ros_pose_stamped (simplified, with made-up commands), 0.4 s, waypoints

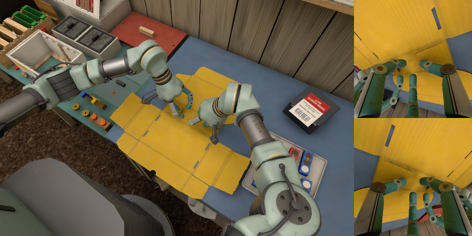R 581 -70 836, -1 42 -91, -3 91 42, 33, tips 0 -24 147, 22 12 147, -22 12 147. L 578 6 837, 1 -42 -91, -3 91 -42, 34, tips 0 24 147, 22 -13 147, -22 -12 147. Base. Camera 265 -237 1524, 35 31 -88, 58 -81 -5
right_pose: {position: {x: 0.5815, y: -0.0701, z: 0.8360}, orientation: {x: 0.018, y: -0.977, z: -0.214, w: 0.004}}
right_gripper: {position: 0.0334}
right_thumb: {thumb_x: 0.0000, thumb_y: -0.0242, thumb_z: 0.1465}
right_index: {index_x: 0.0218, index_y: 0.0124, index_z: 0.1467}
right_middle: {middle_x: -0.0215, middle_y: 0.0124, middle_z: 0.1467}
left_pose: {position: {x: 0.5781, y: 0.0065, z: 0.8365}, orientation: {x: -0.016, y: 0.976, z: -0.215, w: 0.002}}
left_gripper: {position: 0.0335}
left_thumb: {thumb_x: 0.0000, thumb_y: 0.0242, thumb_z: 0.1466}
left_index: {index_x: 0.0218, index_y: -0.0125, index_z: 0.1468}
left_middle: {middle_x: -0.0216, middle_y: -0.0124, middle_z: 0.1467}
base: {forward: 0.0000, left: 0.0000, turn_left: 0.000}

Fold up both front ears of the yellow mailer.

right_pose: {position: {x: 0.5522, y: -0.0890, z: 0.9146}, orientation: {x: 0.018, y: -0.976, z: -0.216, w: 0.003}}
right_gripper: {position: 0.0340}
right_thumb: {thumb_x: 0.0000, thumb_y: -0.0250, thumb_z: 0.1467}
right_index: {index_x: 0.0221, index_y: 0.0124, index_z: 0.1464}
right_middle: {middle_x: -0.0218, middle_y: 0.0128, middle_z: 0.1464}
left_pose: {position: {x: 0.5474, y: 0.0253, z: 0.9156}, orientation: {x: 0.027, y: 0.976, z: -0.216, w: -0.008}}
left_gripper: {position: 0.0336}
left_thumb: {thumb_x: 0.0000, thumb_y: 0.0241, thumb_z: 0.1469}
left_index: {index_x: 0.0221, index_y: -0.0125, index_z: 0.1470}
left_middle: {middle_x: -0.0221, middle_y: -0.0122, middle_z: 0.1471}
